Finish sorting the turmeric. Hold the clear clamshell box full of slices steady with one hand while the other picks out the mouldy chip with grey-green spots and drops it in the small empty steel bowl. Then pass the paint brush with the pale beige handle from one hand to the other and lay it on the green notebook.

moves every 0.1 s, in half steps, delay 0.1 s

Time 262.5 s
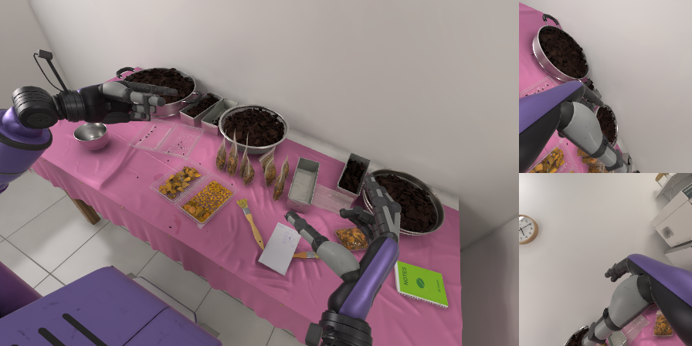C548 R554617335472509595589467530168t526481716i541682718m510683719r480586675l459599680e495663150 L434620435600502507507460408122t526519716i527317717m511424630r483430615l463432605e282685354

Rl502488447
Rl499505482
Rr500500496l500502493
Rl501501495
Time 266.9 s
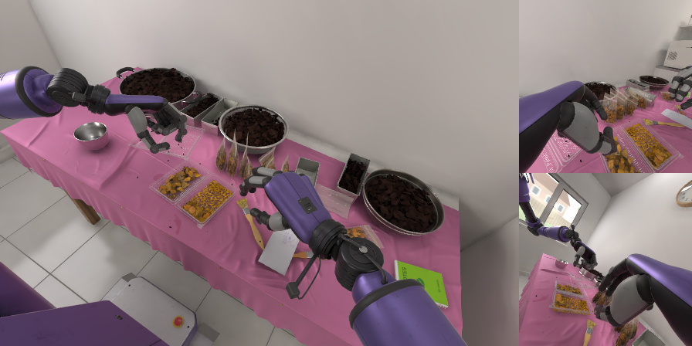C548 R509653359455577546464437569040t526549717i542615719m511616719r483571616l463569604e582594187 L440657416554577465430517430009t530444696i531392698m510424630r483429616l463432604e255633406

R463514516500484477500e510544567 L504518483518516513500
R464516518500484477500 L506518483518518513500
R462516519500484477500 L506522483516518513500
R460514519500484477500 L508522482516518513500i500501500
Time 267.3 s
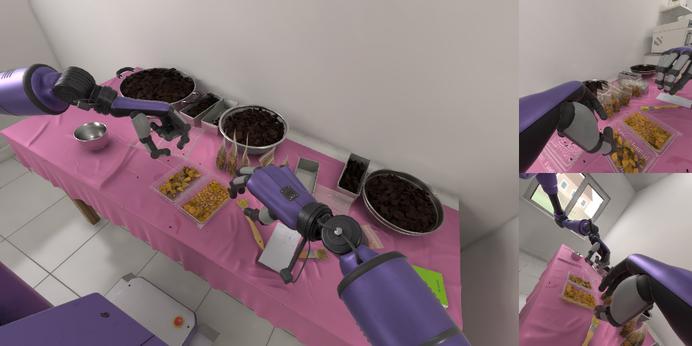C548 R503659362464585539445447565040t526549717i542615719m511616719r483571616l463569604e585599198 L440662414542586469420518443009t530444696i531392698m510424630r483429616l463432604e261631411

R460514518500482477500 L506520483518518513500
R461516517500484477500 L506520483518516513500
R464516518501486480500 L506520483515516511500
R468516517501490487500 L507522485512514510500
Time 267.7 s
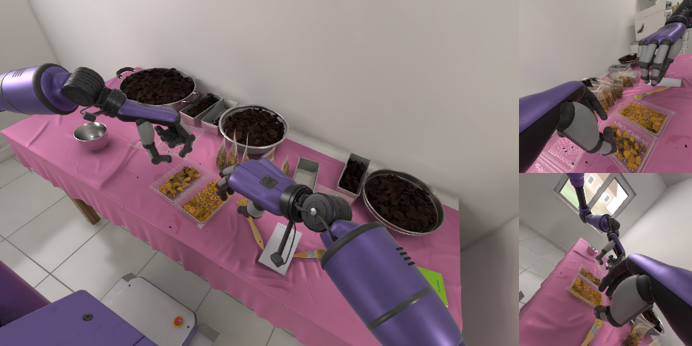C548 R496664366476591532429460558040t526549717i542615719m511616719r483571616l463569604e587602213 L441668411528593476412516456009t530444696i531392698m510424630r483429616l463432604e268629416

R473518513501494491500 L507522485510510509500i501501500m499500500
R478520510503498497500 L504520488508506503500
R481520512 L503522490503504501500
R483520511 L503522492
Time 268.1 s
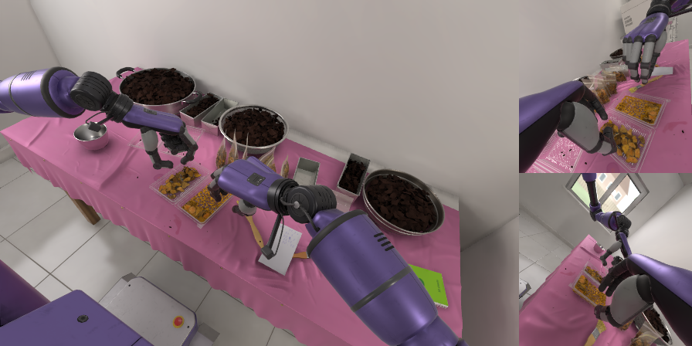C548 R491669369480593531424465555040t526549717i542615719m511616719r483571616l463569604e587606222 L442674408522596481408514464009t530444696i532393698m509424630r483429616l463432604e274629418

R483522511 L504522494
R483522511 L502524495
R483520511 L502524493
R486520509 L503522492
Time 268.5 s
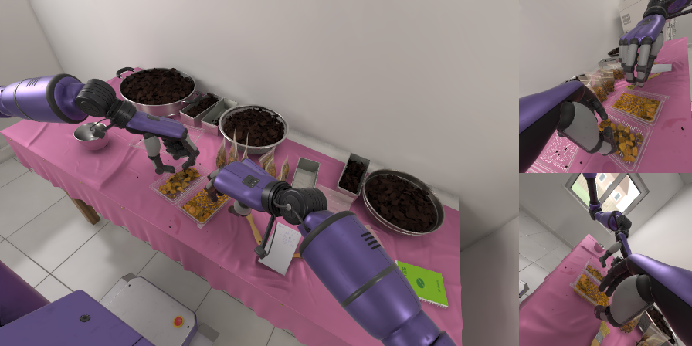C548 R488675372479593531424464555040t526549717i542615719m511616719r483571616l463569604e585610225 L443679408521596480408513464009t530444696i532393698m509424630r483429616l463432604e275632417

R488518507 L503522492
R490512506 L503520492
R493506503 L502518493
L500512496e509504501
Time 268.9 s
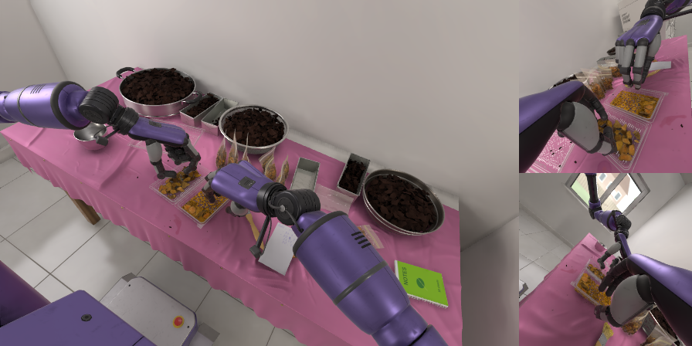C548 R486678374479593532424464555040t526549717i542615719m511616719r483571616l463569604e584614228 L444684406521596480408513464009t530444696i532393698m509424630r483429616l463432604e275635415

L501506497e510502503
L501502497e511502502
hold
hold
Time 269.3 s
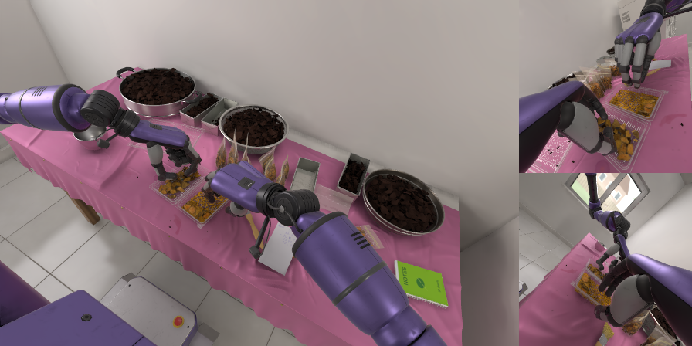C548 R486679374479592532424464555040t526549717i542615719m511616719r483571616l463569604e584614228 L444686406522596480408513464009t530444696i532393698m509424630r483429616l463432604e275635415

hold
hold
hold
L499496496
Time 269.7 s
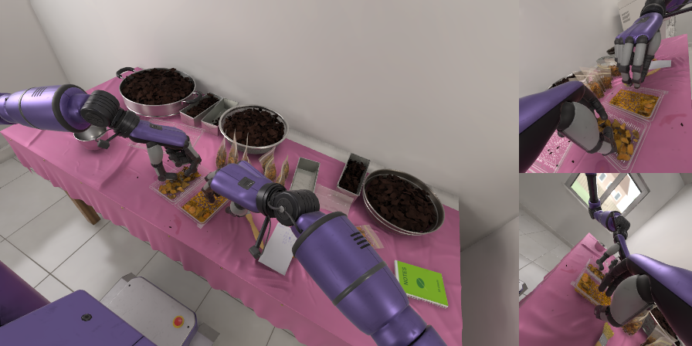C548 R486679374479592532424464555040t526549717i542615719m511616719r483571616l463569604e584614228 L444686406522596480408514464009t530444696i532393698m509424630r483429616l463432604e275635415

R497496497
hold
hold
hold
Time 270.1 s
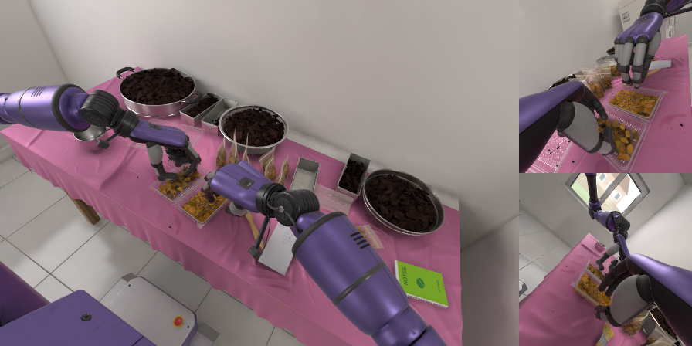C548 R485678374479592532424464555040t526549717i542615719m511616719r483571616l463569604e584614228 L444686406522596480408514464009t530444696i532393698m509424630r483429616l463432604e275635415

R499502498 L499498496502498499500t500495500i500506500
R497506499 L497498497504496500500
R498510501 L497498497508492499500i500506499
R498514501 L499498496510488498500t500497499i501506499
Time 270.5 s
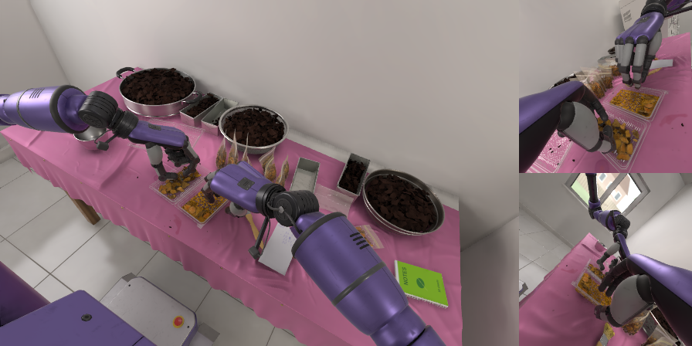C548 R485679374479592532424464555040t526549717i542615719m511616719r483571616l463569604e584614228 L444686406522596483409515462002t530439696i532397699m509424629r483429616l463432604e275636414

R496518500 L496498495513486499500i501506500
R496520500 L498498494513486499500t500497500i501505500
R498518501 L498498494513486499500t499497500i500505500
R500514500 L496500495513488501500t499497500i500506499
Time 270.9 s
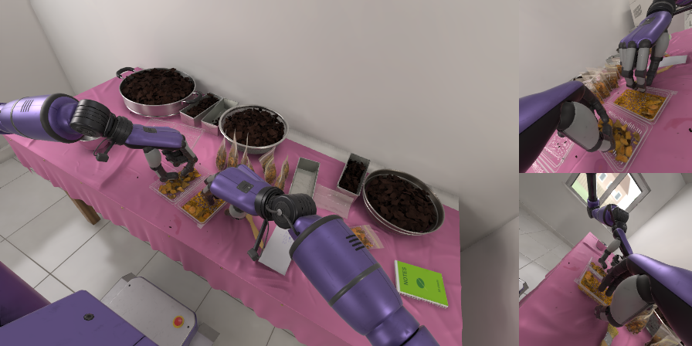C548 R485684374479592532424464554040t526549717i542615719m511616719r483571616l463569604e583616229 L444685406526596494414520453000t530436696i533403699m509424629r483429616l463432604e275641410

R498510501 L496500495513488501500t500496500i500505500
R497508499 L498500494511488502500t500496500
L499500496511488502500t500496500
Rt501498501 L499500496511488502500t500495500
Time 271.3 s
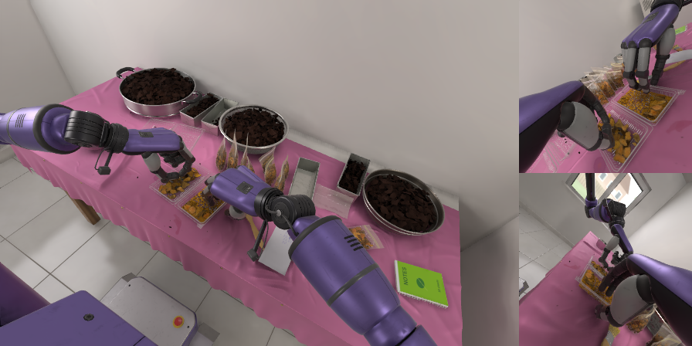C548 R485685375479593532424464555038t526551717i542615719m511616719r483571616l463569604e583617229 L443685407526596505419525446000t529432696i533408699m509424629r483429616l463432604e277647406

L500498496509490501500t501499499i501502498
L499498498507494502500t501498499i501503498m500499496r499500496l501500497
Rt501496501 L499500498m500500495r500500495l501499495
Lt500498499m500500494r500500495
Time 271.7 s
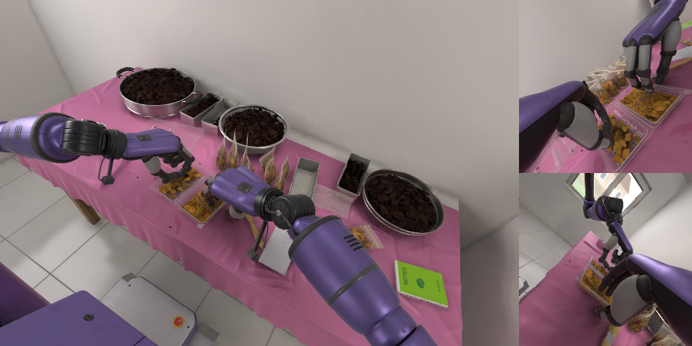C548 R485685375480593532424465555038t526551717i542615719m511616719r483571616l463569604e583617229 L443685407526596512423528443000t530431696i534408698m509424627r483429613l463431602e280652403

Rt501495501 Lm500500495r500499495l500499496
Rt501495502 Lm501499496l500499497
Rt501500501i500496500m500497500 Lm500500497
R497504497t500502500m500496500 Lt500499500i500500499m500500501r500500501l501500501
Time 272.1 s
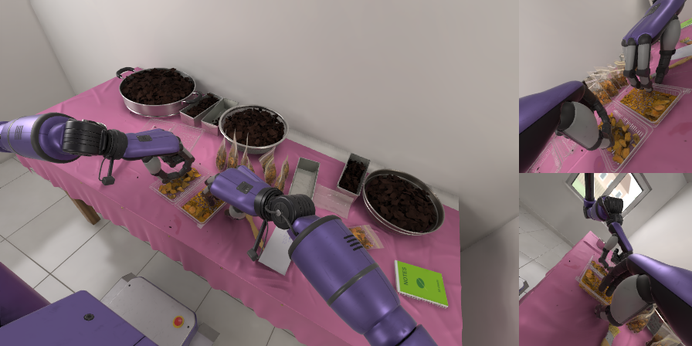C548 R485685375480593532424464555038t526551717i542615719m511616719r483571616l463569604e583617229 L443685407525596512423528443000t530430695i534408698m510423621r483429608l462430597e281652403

R497502497t500504500i500495500m500496500 Lt500502500i500497500m500501506r500500504l501502504
Rt500504500i500495500m500496500 Lt500503500i500494500m501498506r499499506l501503505
Ri500495500m500496500 L499498498m501500504r500500504l500502505
R499500498t500503500i500495500m500496500 Li499497500m501500505r500500504l500500503
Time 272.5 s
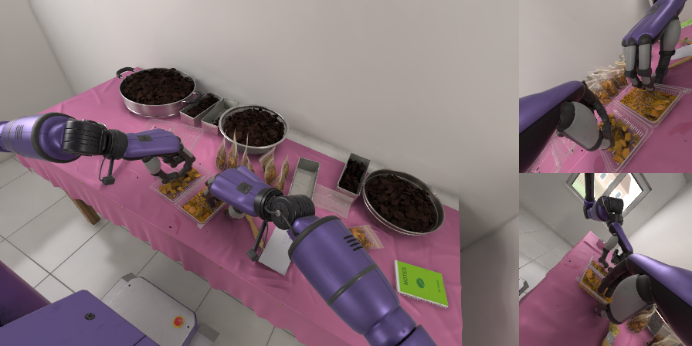C548 R485685375479592532424464555027t526555717i542608719m511610719r483571616l463569604e583617229 L443685407525596512423527443000t529433695i534404698m510423626r483429613l463432602e281652404

Rt500503500i500495500m500496500 Lm500501504r500501502
Rt500504500i500495500m500496500 Li498500500
Rt500504500i500495500m500496500
Rt500504500i500495500m500496500
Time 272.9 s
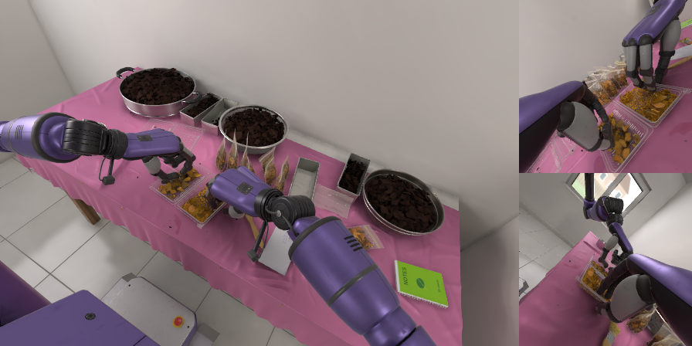C548 R485686375479592532424464555018t526559717i542602719m511605719r483571616l463569604e583617229 L443685407525596512423528443000t529433695i532402698m511424630r483430615l463432604e281652404

Rt500504500i500495500m500496500
Rt500504500i500495500m500496500
Rt500504500i499499500m500496500
Rt500504500m500496500
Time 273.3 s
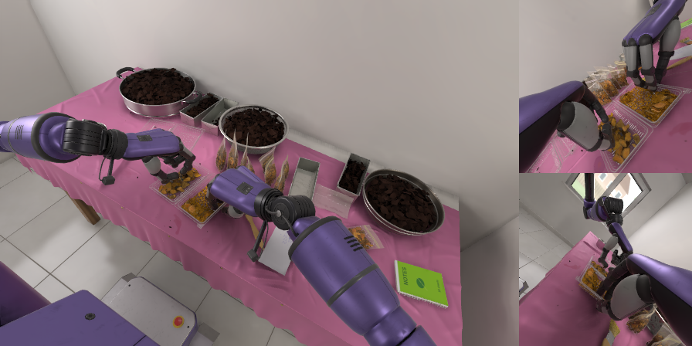C548 R485685375479592532424464555008t526564718i542597720m511600719r483571616l463569604e583617229 L443685407525596512423528443000t529433695i532402698m511424630r483430615l462432604e281652404

Rt500499500m500496500
Rt500501500i500498499m501500500
Rt500504499i500496499m500499499r500500497l500500498
Rr500500495l501500495
